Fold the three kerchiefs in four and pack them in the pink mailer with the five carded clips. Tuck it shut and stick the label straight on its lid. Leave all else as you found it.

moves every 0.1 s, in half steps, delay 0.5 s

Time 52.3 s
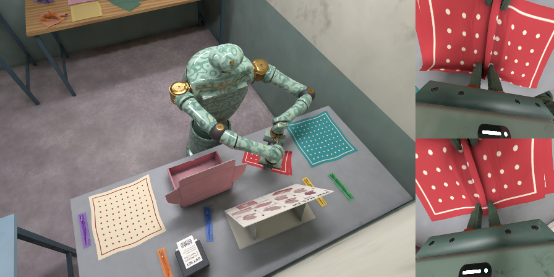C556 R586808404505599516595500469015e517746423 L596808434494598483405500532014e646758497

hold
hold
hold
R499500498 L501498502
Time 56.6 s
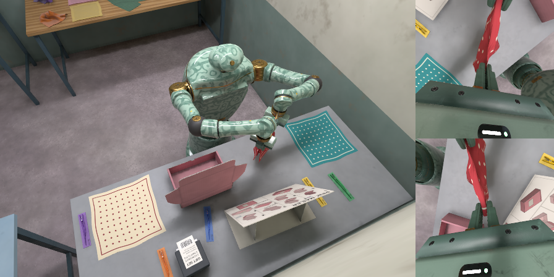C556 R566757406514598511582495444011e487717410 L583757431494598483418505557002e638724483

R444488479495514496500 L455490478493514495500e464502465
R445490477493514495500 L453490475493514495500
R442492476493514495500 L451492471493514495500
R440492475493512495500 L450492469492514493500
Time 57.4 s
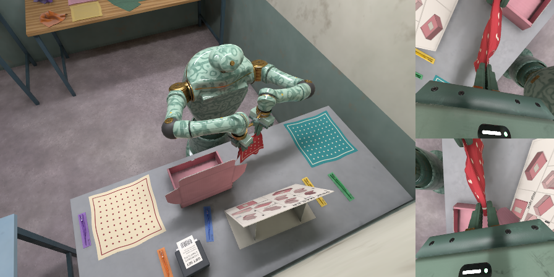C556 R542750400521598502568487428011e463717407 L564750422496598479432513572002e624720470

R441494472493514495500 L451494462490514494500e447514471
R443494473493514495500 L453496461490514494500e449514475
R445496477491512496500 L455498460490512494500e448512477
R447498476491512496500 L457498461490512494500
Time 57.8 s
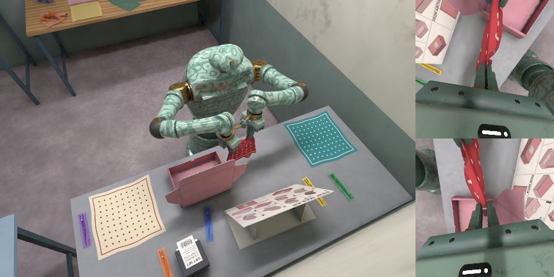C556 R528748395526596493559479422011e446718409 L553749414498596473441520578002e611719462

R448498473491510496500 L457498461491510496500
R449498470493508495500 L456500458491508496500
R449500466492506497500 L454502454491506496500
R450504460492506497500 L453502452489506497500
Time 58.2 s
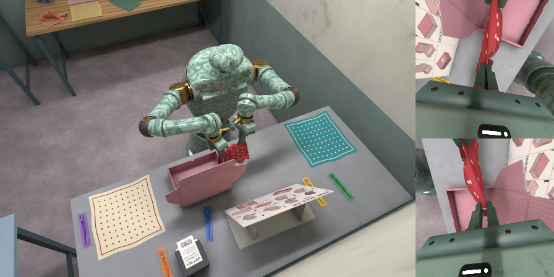C556 R518748390528595487551473418011e437720411 L544748407499595469449526582002e603721458

R454504459491506496500 L456504453489506497500
R457504459491506496500 L460506453489506497500
R465506462491506496500 L466506457489506497500
R474508466491506496500 L474506464489506497500
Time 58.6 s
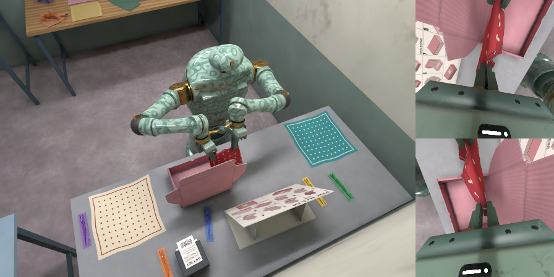C556 R507747385531593479544467417011e427723416 L534748399500593464456533584002e591722454

R486508473492504497500 L485508472489504497500
R494508480492504497500 L496512479491502496500
R500516487495502498500 L503516485494502497500
R503522489496500497500 L505522488
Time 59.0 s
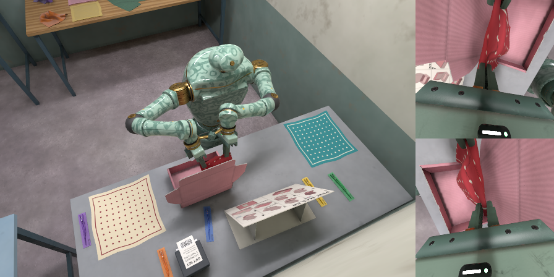C556 R496748375532590471539460417011e418727420 L524749388501590457461540583002e576725452

R504528491 L505528488497500499500
R505534493497500499500 L504534491496500500500
R503538494496500497500 L503538492496500500500
R503544494496500497500 L503542494497500499500
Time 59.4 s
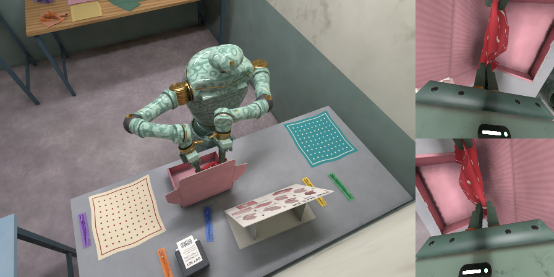C556 R493750370533588465535454419011e417729421 L521751382503588452465546581002e573727452

R502546495 L503546496496500497500
R503546496497500499500 L504546498
R502528499 L502530499
hold
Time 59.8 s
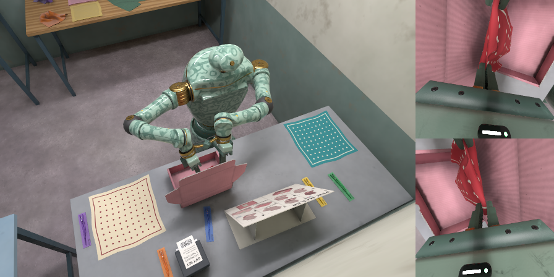C556 R494757368534587464535452419011e416732421 L522757380503586450465548580002e574732451

hold
L501498502
hold
hold
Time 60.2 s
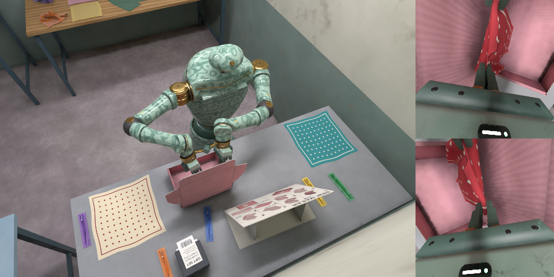C556 R494767367535586462534450420011e414736422 L523767379504585448466550579002e576737451

hold
hold
hold
hold
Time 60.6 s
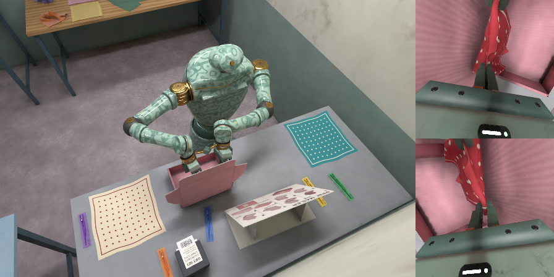C556 R494767367535585462534450420011e414736422 L523767379504585448466550580002e576737451

hold
hold
hold
hold
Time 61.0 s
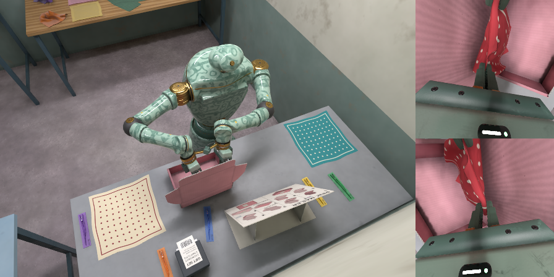C556 R494767367535585462534450420011e414736422 L523767379504585448466550580002e576737451

hold
hold
hold
hold
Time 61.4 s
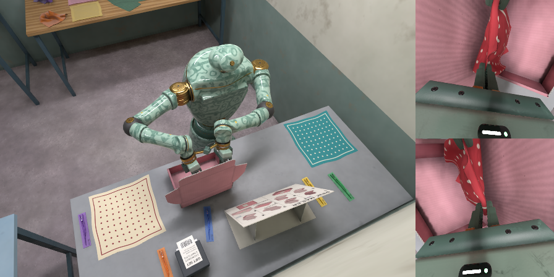C556 R494767367535585462534450420011e414736422 L523767379504585448466550580002e576737451

hold
hold
R497476504503500501500 L499476503503500501500
R497454506504500503500 L497454506504500503500
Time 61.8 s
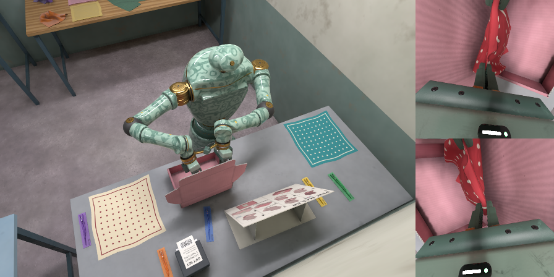C556 R494767367535585462534450420011e414736422 L523767379504585448466550580002e576737451

R495442512505500504500 L494442510505500502500
R495446512506500503500 L494446510505500502500
R495450512506500503500 L495450512505500502500
R495454512505500502500 L496454513505500502500
R496458513505500502500 L496458513505500502500
R496462513506500503500 L494462514506500503500
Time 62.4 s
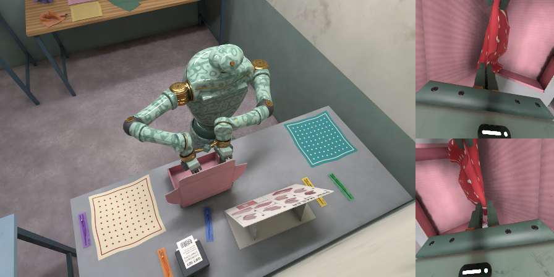C556 R494761368534586463535452419011e415734422 L522761380503586450465548580002e575735451

R497468513506498503500 L497468515506500503500
R502472517506496503500 L501474520506498503500
R513476525507494505500 L512474528508494503500
R523476531509494504500 L523476535509494504500
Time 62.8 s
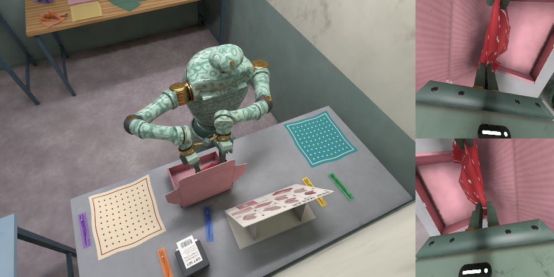C556 R493750371533589468536457417011e417729421 L521750383501589454464543583002e571726452

R537478537510494506500 L535476542509494504500
R546480541509494504500 L546480546511492503500
R554482544509492504500 L553482549511492503500
R557484545509492504500 L554484553511494503500
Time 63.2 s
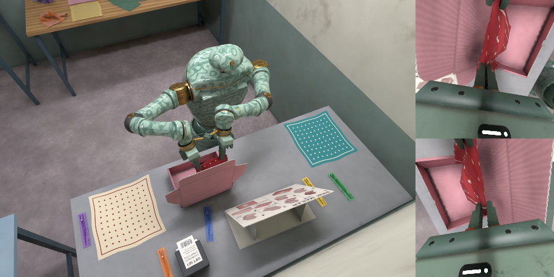C556 R493744373532591472538461416011e419726420 L521745386500591458462539584002e571723453

R560488543509492504500 L556488552511492503500
R560492541509492504500 L557492549512492505500
R555496537509492504500 L552496545510492506500
R552498532507492505500 L549500542509492504500
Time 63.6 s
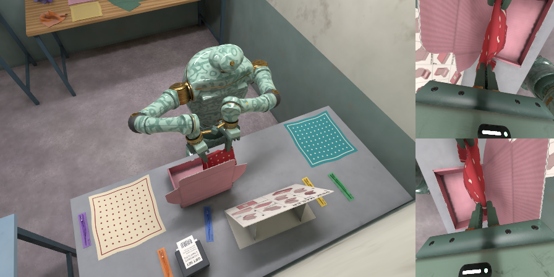C556 R501740381529593479543468416011e425721417 L529740395499593463456533584002e580719454

R551500530507490505500 L547500539509490504500e554496522
R551500530507490505500 L547500539509490504500e552498523
R551502530507490505500 L547500539507490505500e550498524
R552502527507490505500 L547500539507490505500
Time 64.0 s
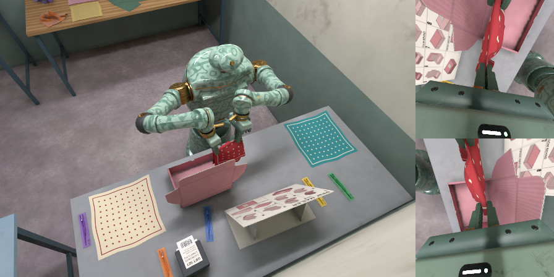C556 R515737390527596488550476417011e438716412 L541737406497595470450525583002e598715458

R552500527506490503500 L546500537509490504500
R553500529505490504500 L548500536509490504500
R553500529505490506500 L548500536507490505500
R553500529507490505500 L551500537507490505500
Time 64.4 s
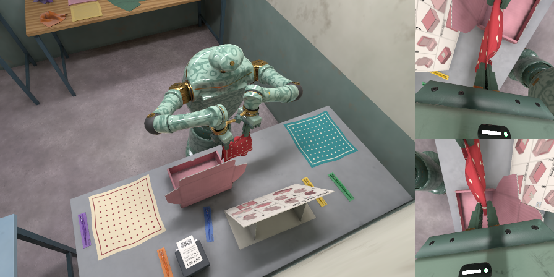C556 R526738396523597495556483419011e449713410 L551738414496597474444519581002e609714463

R555502528507490505500 L550500535507490505500
R554504526507490505500 L549502533509490504500e543504536
R556502525507492505500 L549502533510490506500e542512534
R557502527506492503500 L551502532510490506500
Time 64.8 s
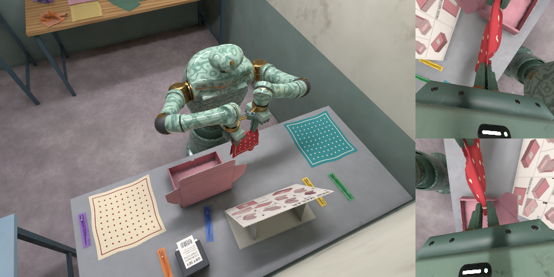C556 R537738402520598501563488423011e461710409 L561738421493598479438513577002e620713469

R558504526505490504500 L552502532507490505500
R555502523505490504500 L549502529506490503500
R535502516504494503500 L531500520
L511500508503498501500
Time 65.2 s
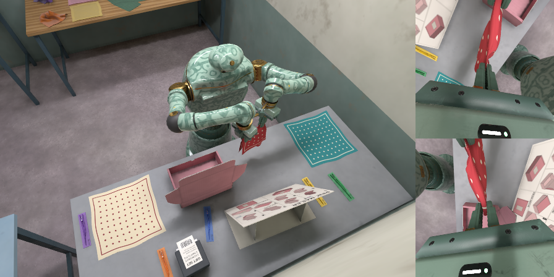C556 R547738407516598507568495427011e470709410 L570738428491598483432507573002e627714475

hold
hold
hold
hold
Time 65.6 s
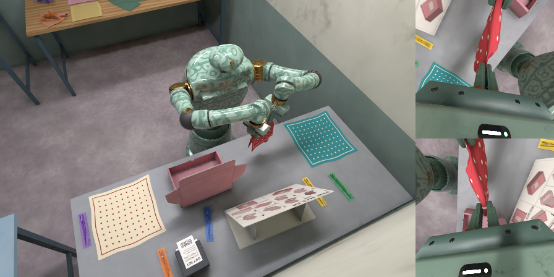C556 R559739412511599512573500431011e484708413 L580739434488598487427501569002e635715483

hold
hold
hold
hold
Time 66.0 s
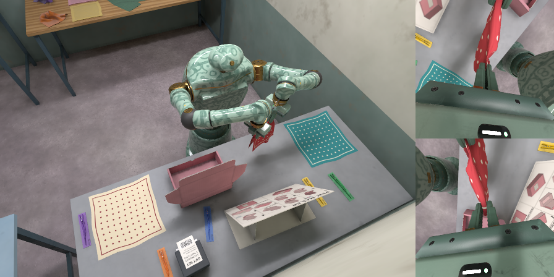C556 R559739412512598513573500431011e486708413 L581739434488599488427500569002e636715484

hold
hold
hold
hold
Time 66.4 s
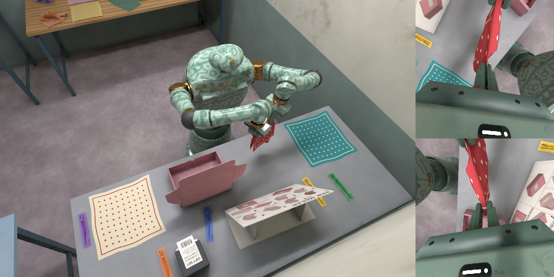C556 R559739412512599512573500431011e486708413 L581739434488599487427500569002e636715484

hold
hold
hold
hold
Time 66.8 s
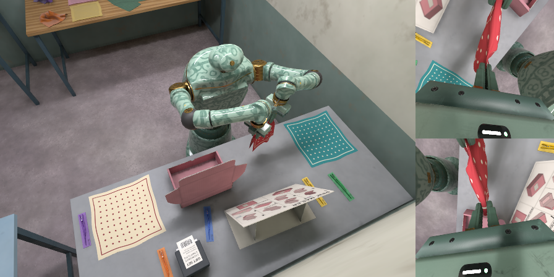C556 R559739412512599512573500431011e486708413 L581739434488599487427500569002e636715484

hold
hold
hold
hold
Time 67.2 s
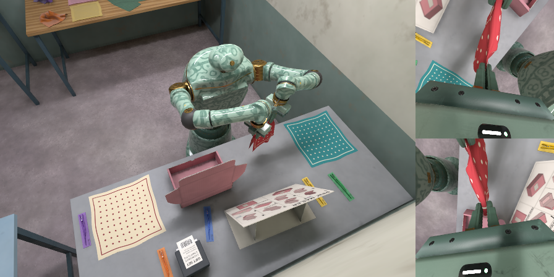C556 R559739412512599512573500431011e486708413 L581739434488599487427500569002e636715484

R505488504499504503500 L505504497495504507500
R509478509497506504500 L510510493489506513500
R514474511496508502500 L514514493486508516500
R513476511496508502500 L512512492486508516500
R509478509497508504500 L509510491486508516500
R509480509497508504500 L509510491486508516500
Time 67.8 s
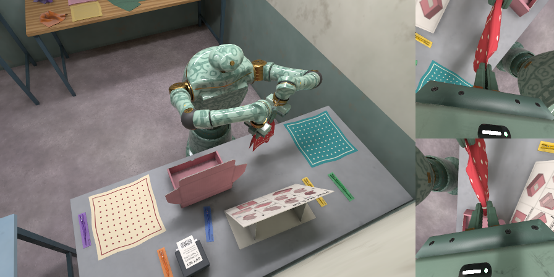C556 R559739412512599512572500431011e486707414 L581739434488598487427500569002e637717485

R509482509497510504500 L508508494487508518500
R506482508496510502500 L506506495487508518500
R505484506496508502500 L504504495486510516500
R505488504497508504500 L502504495486510516500
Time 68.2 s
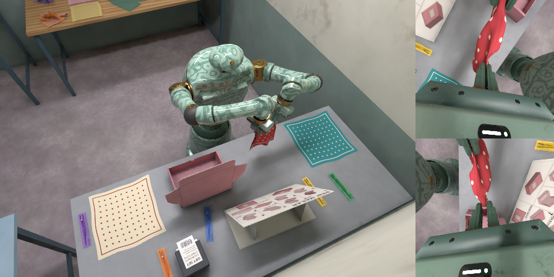C556 R562734413511599510569500428011e489704416 L583741432477595480431499572002e641725487

R505490504497508504500 L502504495486508516500e505550509
R504492503497508504500 L501502497486508516500
R501494502497508504500 L499500498486508516500
R501494502496508502500 L499498498488508515527
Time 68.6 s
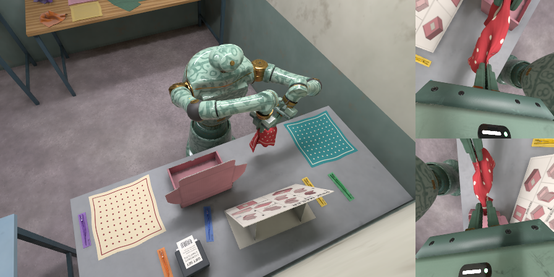C556 R563730415509599507563500423011e493700420 L585743431463588471436498577002e645737491

R498496501498506501500 L499498498490506512500
L498500501495504507538
L502498504497502506500
L512498510497500506507
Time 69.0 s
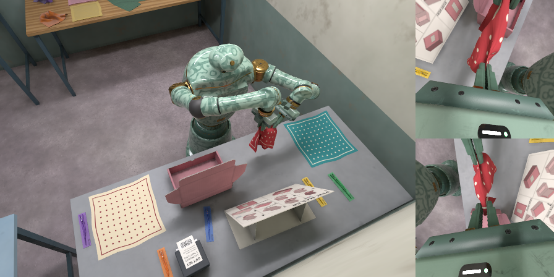C556 R564728416507600505559500419011e494698422 L585744430453581466441499581002e646745492

L526498520497500506500
L537500528495500507507
L542500530493500508500
L542502525495500507500
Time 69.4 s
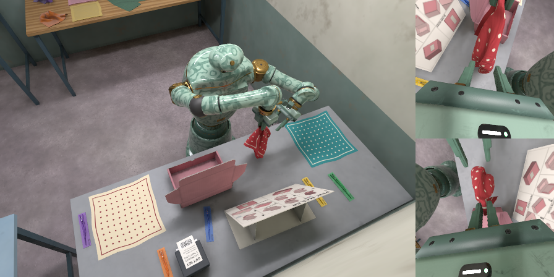C556 R564727416506600504556500417011e495698423 L585744429444574463445500583045e646751494

R500498500498502501500 L534504518497502506500
R500496500499504503500 L527508513497502506500
R500492500497504504500 L523518510497504506500
R500490500497504504500 L524528508498504505500
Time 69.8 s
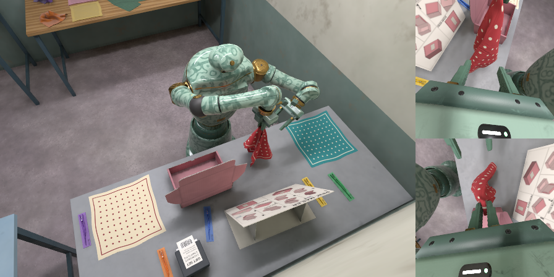C556 R564727416506600504556500417011e495698423 L591744434440570460445501583059e650754504

R500486500497504504500 L522536507498504505500
R498482501499504503500 L519544506497504504500
R499478503498504501500 L519554506497504504500
R501476502498504501500 L518560504497504504500e491542527
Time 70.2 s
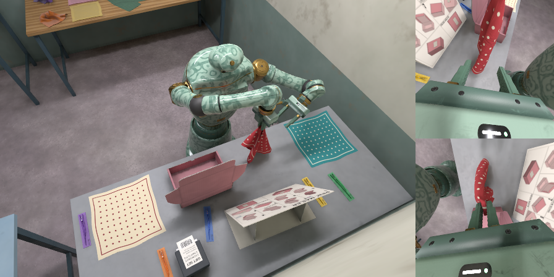C556 R564727416505600503555500416011e495697423 L597744437437566459445500584059e651756510

R500474500497504504500 L514566502498504505500
R500472500497504504500 L511572499497504506500
R500468500497504504500 L510576497496504505500
R500470500499504503500 L507576496497502504500
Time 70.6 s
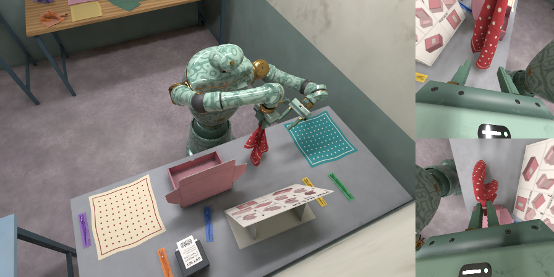C556 R564724416503600502552500415011e497694427 L602753439433562460448500586059e651764518

R501480502 L504550498
L500520500500500500500
hold
hold
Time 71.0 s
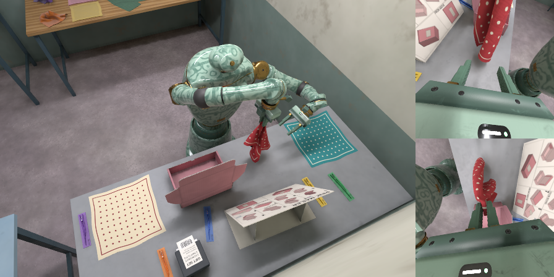C556 R564718416501600500549500413011e500691432 L605768439429559460451500587059e648773523

hold
hold
L500498500
hold
